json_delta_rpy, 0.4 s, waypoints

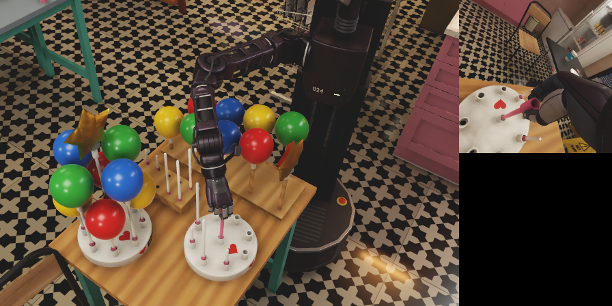R 640 -171 195, -1 -2 -100, 78 63 -2, 14, tips 14 24 105, 20 52 106, 6 49 105, -8 35 50, -18 34 45. Base. Camera 1314 43 1204, -65 -20 -74, -34 94 4

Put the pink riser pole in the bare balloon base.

{"arm": {"position": {"x": -1.8, "y": -1.5, "z": -12.3}, "rotation": {"roll": 0.7, "pitch": -0.3, "yaw": 0.0}, "grip": 0.00, "thumb": {"thumb_x": 0.1, "thumb_y": 7.0, "thumb_z": -1.5}, "index": {"index_x": -0.1, "index_y": -2.5, "index_z": -1.0}, "middle": {"middle_x": -0.4, "middle_y": -4.9, "middle_z": -2.0}, "ring": {"ring_x": -0.2, "ring_y": 0.1, "ring_z": 0.8}, "little": {"little_x": 0.4, "little_y": 0.1, "little_z": -0.2}}}
